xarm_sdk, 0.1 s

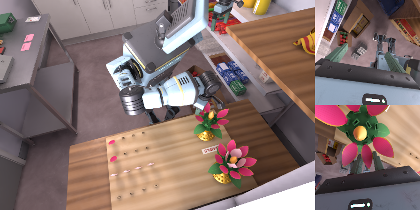R 481 -94 185, -8 -2 -100, 26 -97 0, 30. L 213 362 341, 0 0 -100, 0 -100 0, 110. Base. Camera 737 -523 890, -49 34 -81, 65 76 -7
right.set_servo_cartesian([481.0, -93.5, 185.3, -179.8, 4.5, 14.9])
right.set_gripper_position(232)
left.set_servo_cartesian([212.8, 362.1, 340.9, 180.0, 0.0, 0.0])
left.set_gripper_position(850)
base.move(0.0, 0.0, 0.0)

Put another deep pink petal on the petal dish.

right.set_servo_cartesian([480.9, -93.6, 185.5, -179.8, 4.5, 14.9])
right.set_gripper_position(213)
